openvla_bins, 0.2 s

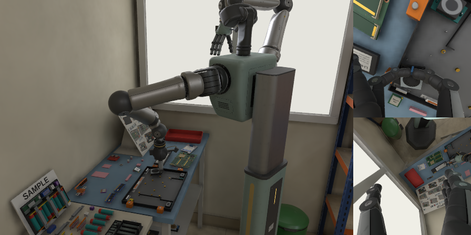R 255 -362 1575, 0 94 33, -70 24 -67, 126, tips 0 -75 145, 23 74 147, 0 74 147, -23 74 147. L -82 277 1515, 2 90 43, 10 43 -90, 1, tips 0 9 128, 23 -102 130, 0 -9 130, -23 -102 130. Base. Camera 790, 0 -94 -34

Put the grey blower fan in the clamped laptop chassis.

128 128 128 128 128 128 255 128 128 128 128 128 128 128 128 128 128 128 128 128 118 125 128 128 128 1 128 128 127 128 130 129 128 128 128 128 130 130 128 128 128
